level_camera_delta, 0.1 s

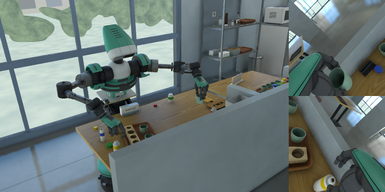R -198 773 1269, 6 100 -3, 91 -7 -41, 53, tips 15 13 124, 23 81 125, 6 80 125, -10 40 66, -22 39 60. L 337 710 1607, 3 100 -8, -28 9 96, 45, tips 14 -14 124, 25 -73 125, 7 -75 125, -10 -43 56, -22 -42 51. Base. Camera 913, -2 39 92, 100 6 0

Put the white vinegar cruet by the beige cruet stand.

R495507488499505499501t500500500i500500500m500500500r500500501l501500499 L452499479501517501485t501484498i499508498m500508498r500500500l500500500 B500500500
